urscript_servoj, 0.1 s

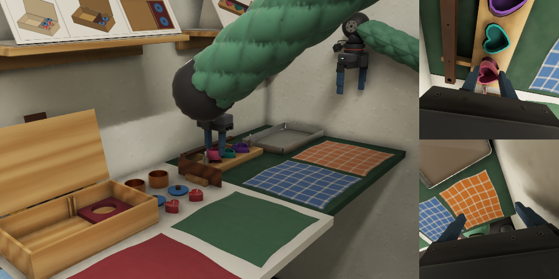R joints 22 33 -10 99 37 -113 14, 750 -438 213, 0 0 -100, 0 -100 0, 110. L joints 51 16 -65 65 51 -84 -35, 888 47 57, 0 0 -100, -98 -21 0, 42. Torso joints 916. Camera -91 787 475, 77 -56 -30, -60 -80 -2
servoj([0.3899, 0.5710, -0.1729, 1.7243, 0.6527, -1.9793, 0.2478]) # right
rq_move(0) # right
servoj([0.8949, 0.2837, -1.1351, 1.1350, 0.8973, -1.4617, -0.6191]) # left
rq_move(158) # left
set_torso([0.916])

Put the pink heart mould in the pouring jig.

servoj([0.8920, 0.2822, -1.1377, 1.1323, 0.8914, -1.4565, -0.6187]) # left
rq_move(172) # left
